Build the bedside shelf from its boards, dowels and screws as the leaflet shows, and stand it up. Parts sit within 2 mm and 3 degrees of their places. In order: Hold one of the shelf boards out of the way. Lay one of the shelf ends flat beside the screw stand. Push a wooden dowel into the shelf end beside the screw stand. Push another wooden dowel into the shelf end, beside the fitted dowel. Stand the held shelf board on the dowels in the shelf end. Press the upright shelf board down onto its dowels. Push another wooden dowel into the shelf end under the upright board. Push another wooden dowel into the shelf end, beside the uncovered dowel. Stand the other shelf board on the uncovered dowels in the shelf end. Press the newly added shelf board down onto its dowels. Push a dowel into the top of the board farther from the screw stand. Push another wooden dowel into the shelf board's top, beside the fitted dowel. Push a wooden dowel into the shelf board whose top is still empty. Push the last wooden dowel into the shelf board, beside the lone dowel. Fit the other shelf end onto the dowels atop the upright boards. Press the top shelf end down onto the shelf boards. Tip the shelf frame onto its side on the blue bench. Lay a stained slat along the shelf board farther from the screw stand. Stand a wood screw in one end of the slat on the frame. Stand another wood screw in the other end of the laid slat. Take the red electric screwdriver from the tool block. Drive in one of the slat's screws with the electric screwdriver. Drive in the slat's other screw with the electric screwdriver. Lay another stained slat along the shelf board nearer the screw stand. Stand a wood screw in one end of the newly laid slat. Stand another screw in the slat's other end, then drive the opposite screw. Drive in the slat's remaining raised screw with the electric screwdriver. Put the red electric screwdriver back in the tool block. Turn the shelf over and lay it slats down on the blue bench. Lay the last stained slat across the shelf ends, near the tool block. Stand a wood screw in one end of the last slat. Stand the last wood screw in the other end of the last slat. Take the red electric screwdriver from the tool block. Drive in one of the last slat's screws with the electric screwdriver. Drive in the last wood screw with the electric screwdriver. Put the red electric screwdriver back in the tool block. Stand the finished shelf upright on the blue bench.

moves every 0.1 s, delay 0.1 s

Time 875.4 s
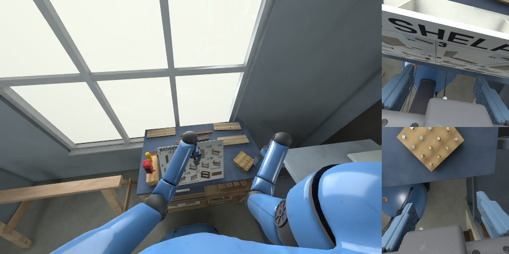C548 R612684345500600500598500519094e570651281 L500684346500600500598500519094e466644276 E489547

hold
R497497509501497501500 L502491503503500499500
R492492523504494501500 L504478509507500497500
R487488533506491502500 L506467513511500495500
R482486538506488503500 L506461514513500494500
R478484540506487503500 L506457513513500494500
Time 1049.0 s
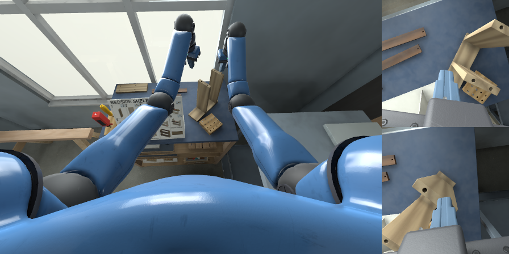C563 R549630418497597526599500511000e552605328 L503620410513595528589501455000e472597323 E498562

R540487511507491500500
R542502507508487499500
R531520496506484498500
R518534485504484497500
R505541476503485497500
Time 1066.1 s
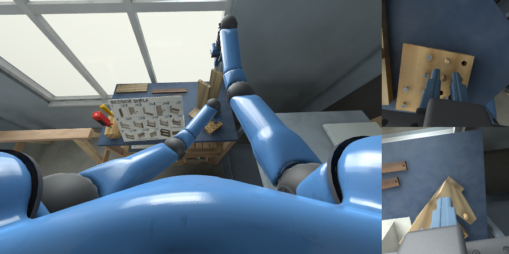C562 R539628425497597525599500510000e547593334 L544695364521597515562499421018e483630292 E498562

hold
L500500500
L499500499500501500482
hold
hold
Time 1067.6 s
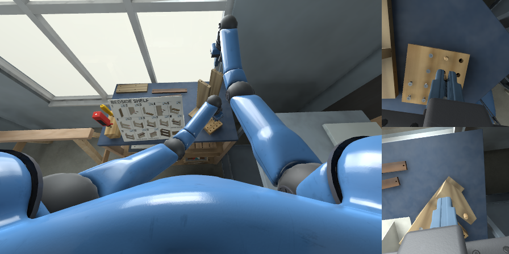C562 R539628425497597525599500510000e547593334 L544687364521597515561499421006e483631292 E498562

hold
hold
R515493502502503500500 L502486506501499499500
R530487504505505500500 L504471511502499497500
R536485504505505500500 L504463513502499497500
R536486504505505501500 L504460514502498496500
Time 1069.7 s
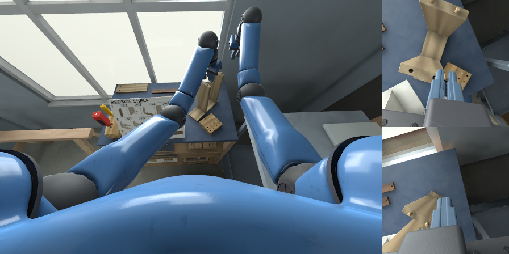C562 R562618429501593537600500498000e559595333 L529627393520595522583496444006e484604316 E498562

hold
hold
L500500499
R500500500
L500501500
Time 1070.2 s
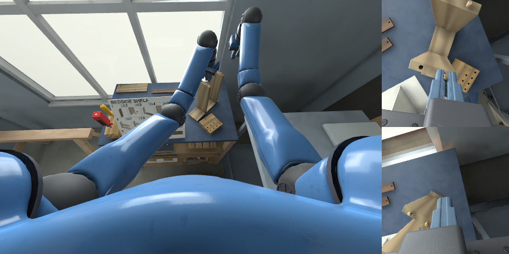C562 R562618429501593537600500498000e558595334 L526628394515597521583499444006e484604316 E498562

L500505499500500501500
L501509498
L501507499
hold
L500501500
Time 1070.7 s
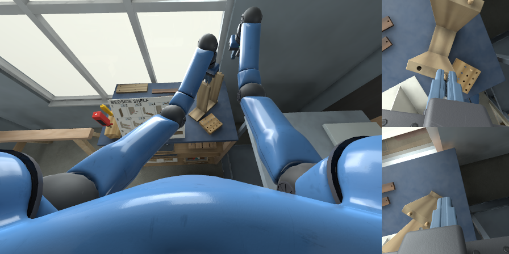C562 R562618429501593537600500498000e558595334 L526631393514597521583500444006e484605316 E498562

L500502499
L500504499
L500504500
L500506500
L500508500
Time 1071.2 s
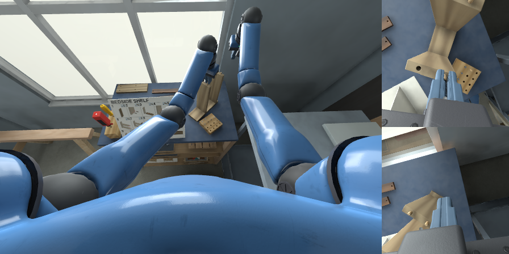C562 R562618429501593537600500498000e559595334 L526632394515597521583500444006e484605316 E498562

L500508501
hold
L500506500
hold
hold
L500503500
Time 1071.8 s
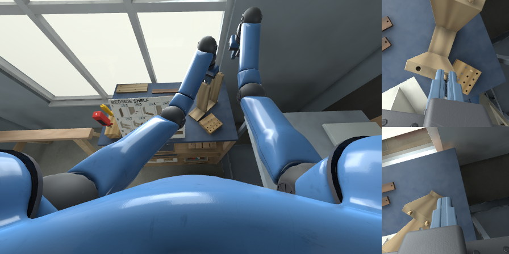C562 R562618429501593537600500498000e559595334 L526633394515596522583500444006e484606315 E498562

L500501500499500501514
L500500500499500501510
hold
hold
L500498499
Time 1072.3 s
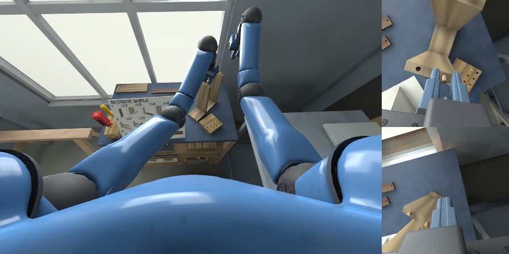C562 R562618429501593537600500498000e558595333 L526633393514597521583500444020e484605315 E498562

L500492500
L500488500
L500491500
L500497500
hold
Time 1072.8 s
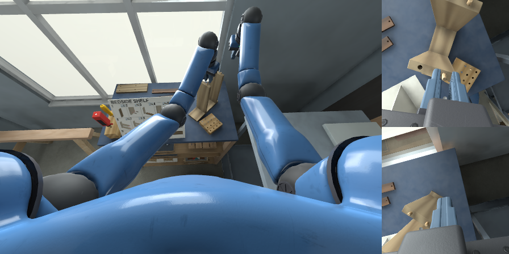C562 R562618429501593537600500498000e558595334 L526629393514597521583500444016e484604316 E498562

L500500500500500500484
hold
hold
hold
hold
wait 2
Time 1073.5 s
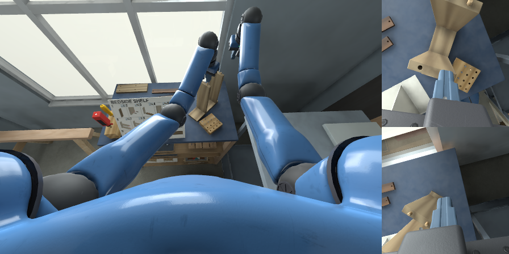C562 R562618429501593537600500498000e558595334 L526629393514597521583500444000e484604316 E498562

L500504499
L500508499
L500510500
L500511501
L499515501500500500500
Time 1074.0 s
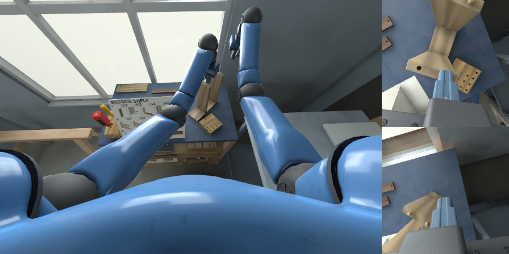C562 R562618429501593537600500498000e559595334 L527631394514597521583500444000e484605316 E498562

L500519502
L500522502
L500525502
L500528503
L499530503
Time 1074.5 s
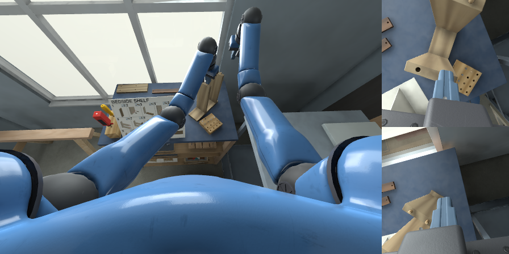C562 R562617429501593537600500498000e559595335 L527633395515596523583501444000e484606317 E498562

hold
hold
L500527503
hold
L499525503
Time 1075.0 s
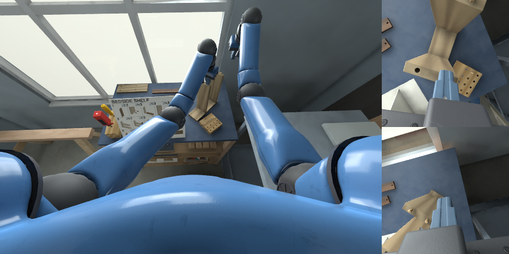C562 R562617429501593537600500498000e559595336 L527634396515596523583501444000e484606317 E498562

L499518502
L499509501
L500498501
L501488499499501500518
L507479491502504498500
L513480480503508496500
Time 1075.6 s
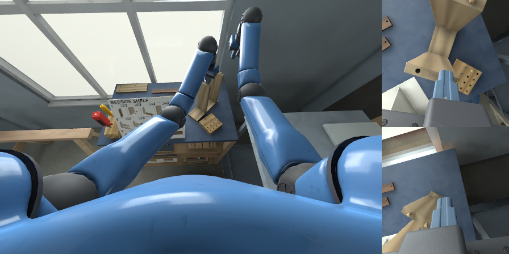C562 R562618428501593537600500498000e558594333 L527631393515597521582500443000e484606314 E498562

L519498470501511496500
L522518466498511497500
L520533468496510498500
L517540473494508500500
L513543476493505501500
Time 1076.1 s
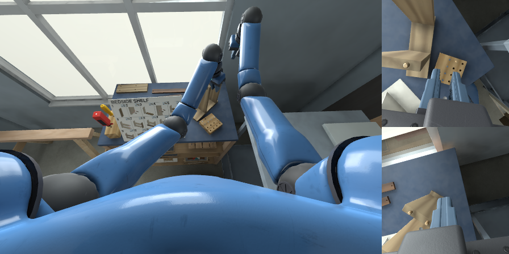C562 R562618429501593537600500498000e558595334 L536635379524596517571495429018e485615308 E498562

L511545477493504502500
L509546479493503503500
L508545480494502503500
L506545481495502503500
L505547483496501503500
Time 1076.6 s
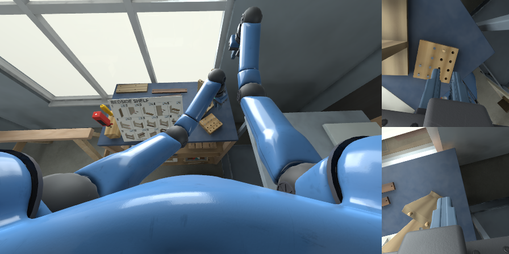C562 R562618429501593537600500498000e559595334 L543660367520598503566488425018e486621301 E498562

L505547488499501502500
L505545494502501502500
L507536504506502500500
L510523514510503498500
L510509519511502498500
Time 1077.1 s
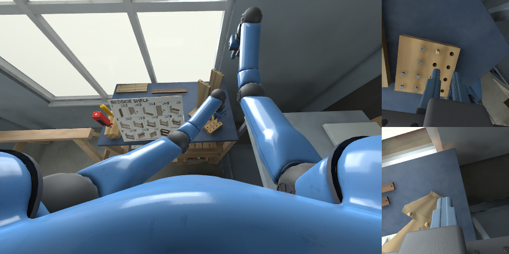C562 R562618429501593537600500498000e558595333 L546685362517599503564491424018e487624297 E498562

L508499518510502498500
L505497512507501498500
L502498504
hold
hold
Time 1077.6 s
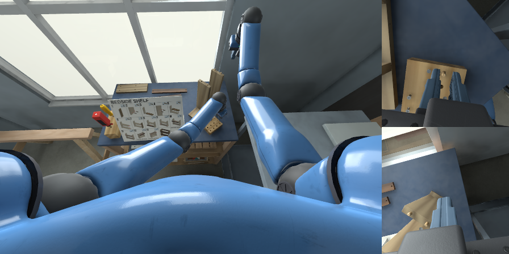C562 R562618429501593537600500498000e558595333 L550687369520597516562500421018e488623297 E498562

hold
hold
L500508500
L499516500
L500517500
L500515500
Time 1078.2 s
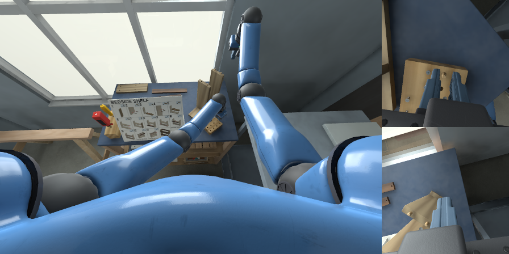C562 R562618429501593537600500498000e558595334 L549691369520597516562500421018e489623298 E498562

L500513499
L500510499
hold
L500501500
hold
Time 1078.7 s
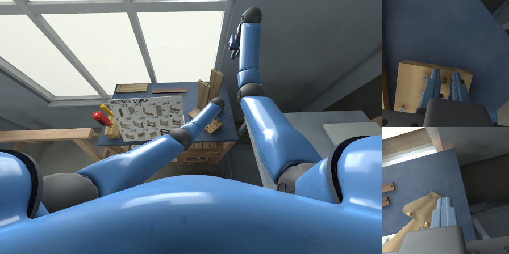C562 R562618429501593537600500498000e558595334 L550697369520597516562500421018e490621299 E498562

L499499500500501500482
L500499500
hold
hold
hold
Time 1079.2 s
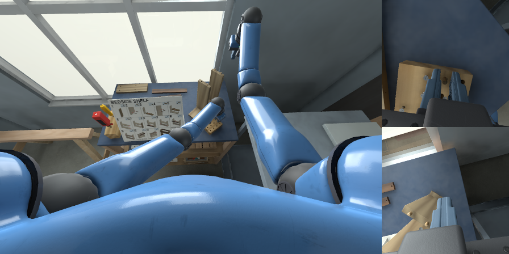C562 R562618429501593537600500498000e558595334 L550697369520597516561500421009e490620299 E498562

hold
L500498499
L500490499
L500482500
L499478500
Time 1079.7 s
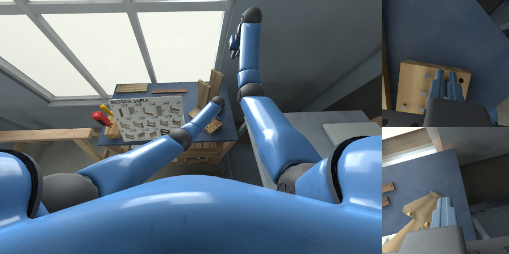C562 R562618429501593537600500498000e558595333 L550694369520597516561500421006e489621298 E498562

L499479500
L500487499
hold
L500500500
hold
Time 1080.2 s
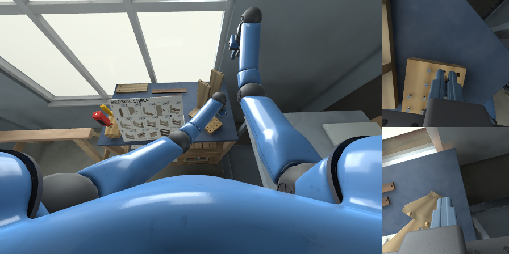C562 R562618429501593537600500498000e558595334 L549687369520597516561500421006e488623297 E498562

L500497501500499499500
L500485503
L500472506499498498500
L499462509499497497500
L498458510499497497500
